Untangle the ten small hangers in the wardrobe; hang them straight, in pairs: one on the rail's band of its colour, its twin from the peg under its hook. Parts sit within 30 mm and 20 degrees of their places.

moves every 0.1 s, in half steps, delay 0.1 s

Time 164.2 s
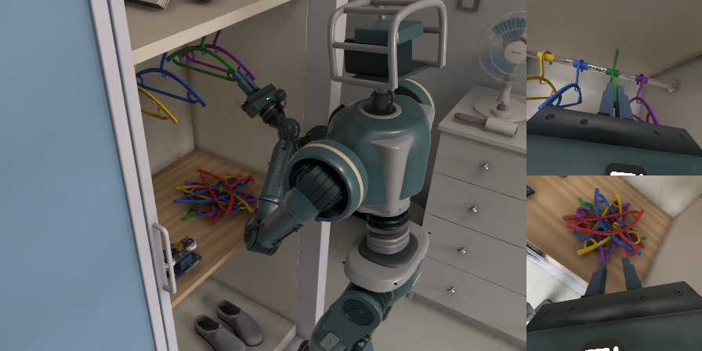C533 R503735615428567521487459590029e611721627 L479640593434441547558500581005e498725517

L498500502
L493494507
L486490514500498502500
L473488526500496502500
L462494534500496502500
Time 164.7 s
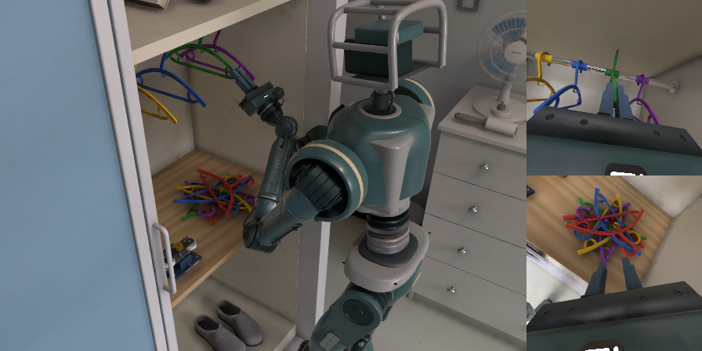C533 R503735615428567521487459590029e611721627 L477639595434441547558501582005e497724518

L458512532
L464532524
L477544515
L484548510
L493536505
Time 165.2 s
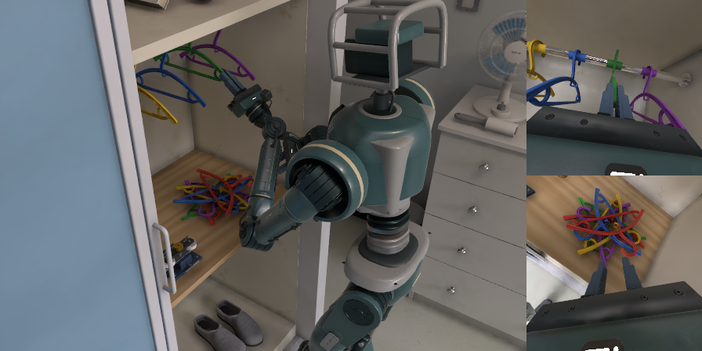C533 R503735615428567521487459590029e611721627 L469645601434440546556501583005e494722518

L500522500500500500519
hold
L500504500
hold
L500502500500500500512
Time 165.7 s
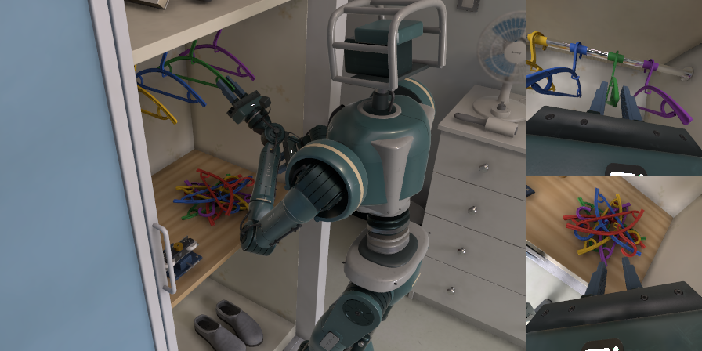C533 R503735615428567521487459590029e611721627 L468649602434440546557501582024e495724516

L507506495
L516514488
L530526479
L539534474
L534530477
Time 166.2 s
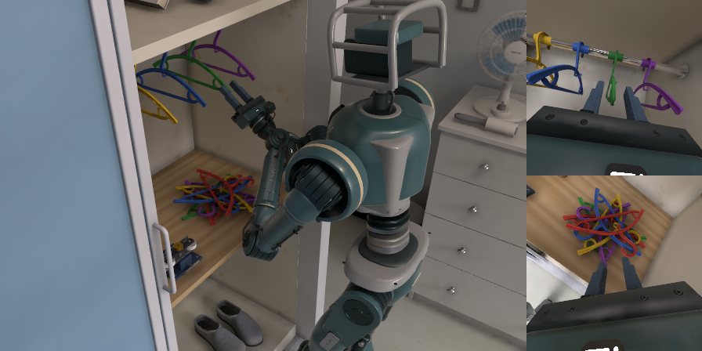C533 R503735615428567521487459590029e611721627 L473653598434441546557501582036e497726513

L523520484
L511510492
hold
hold
hold
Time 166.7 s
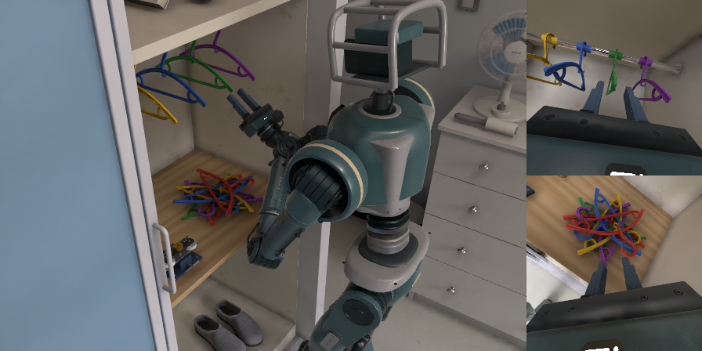C533 R503735615428567521487459590029e611721627 L477656596434441546557501582036e500729509

hold
hold
R495502493506494503500 L495508495499500494500
R490504486513484508500 L488518488498504486500
R484508477526472514500 L476534474498508475500
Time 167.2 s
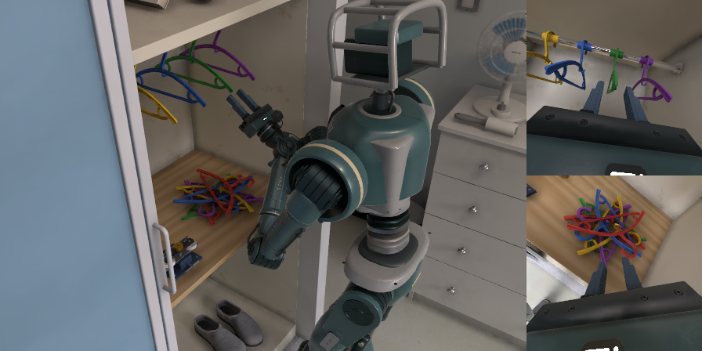C533 R503736614427565520485456589029e611721626 L476658595433443547557500582036e500729509

R479510470541464519500 L466546462497512467500
R479510466561460522500 L459560453498514461500
R485510469575460523500 L458568446503516460500e503514421
R492508474585468516500 L461572443506518463500e501510409
R495504479589478511500 L463572441510516465500
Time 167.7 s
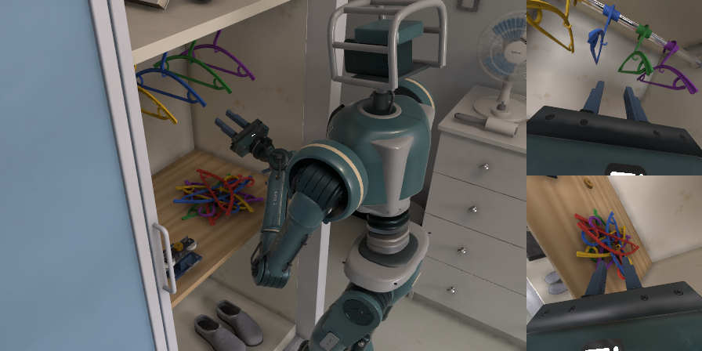C533 R498738607411541520472417549029e616721625 L467671584425465556564481575036e503733495

R494500485593486501500 L470572438511514469500
R497498491594492493500 L476570435511514471500
R495492495594498483500 L480570434512512474500
R494490497592502473500 L485568431514508476500
R490486500585502461500 L492568428514506478500
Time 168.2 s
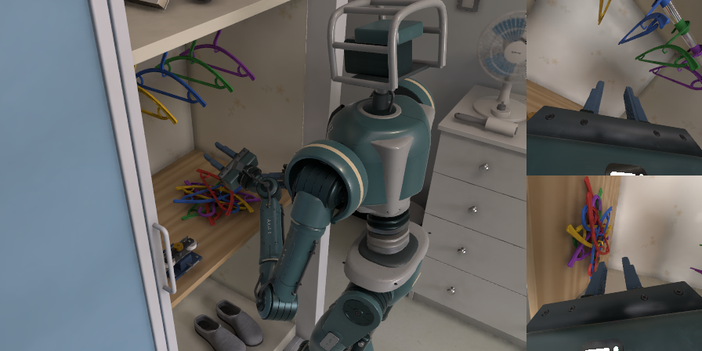C533 R497738603410522538465411469029e614725620 L461689568426479563565457563036e506733468

R487486504579500450500 L498568425512504478500
R483484505571494441500 L503566421512502478500
R481484505561486435500 L507562420510500479500
R479484505547480435500 L510556427507498481500
R479486505532476440500 L512546437505496485500
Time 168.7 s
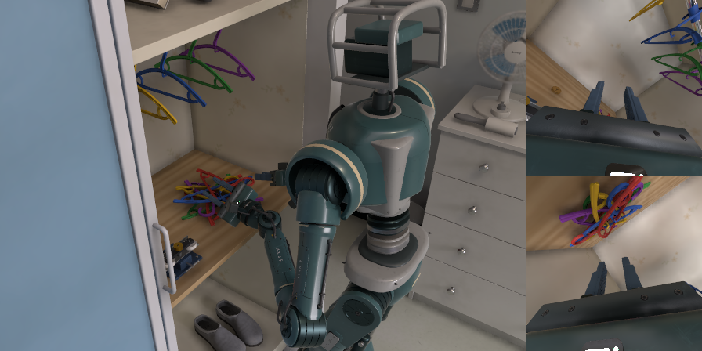C533 R493734604421533551440471425029e598727621 L461706548425488564557440556036e520725443

R484490501517480458500 L509532455502496488500
R489494502508486475500 L507518473501496492500
R494498501502492488500 L502508488
R498500502501496494500 L499504494
R500500500
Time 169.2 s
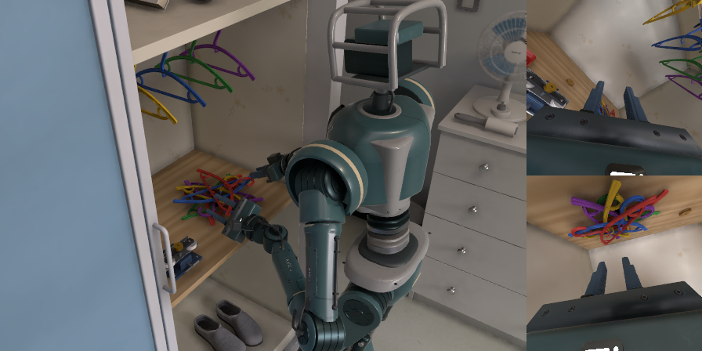C533 R490732605426549546446497416029e588723626 L463712540422492562551434556036e528719434

L500500500498500500500
hold
hold
R495504493491502505500
R486510484480502509500
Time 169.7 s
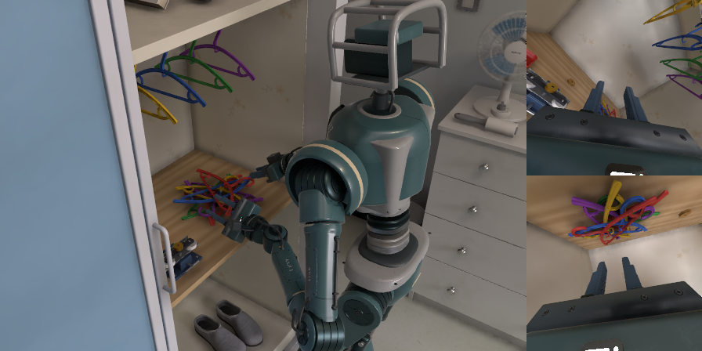C533 R490732605426549545446497416029e588723627 L463712539422493562551435556036e528719434

R475518466464504512500
R462524449447508514500
R446528434429514511500
R433530428420518505500
R423532426418522493500
